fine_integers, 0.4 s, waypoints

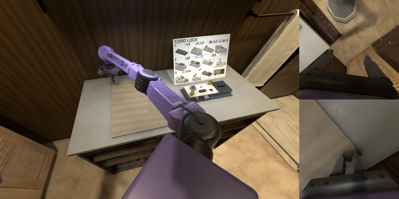R 670 -408 28, 0 0 -100, 94 33 0, 25. L 408 190 229, 0 0 -100, 0 100 0, 94. Base. Head -53 49. Camera 97 -62 550, 39 -52 -76, -80 -60 0
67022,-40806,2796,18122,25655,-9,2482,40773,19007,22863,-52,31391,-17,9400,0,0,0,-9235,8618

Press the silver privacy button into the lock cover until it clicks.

66540,-40931,5579,18024,25727,-15,0,40778,18989,22863,-51,31392,-14,9400,-2,0,0,-9232,8618
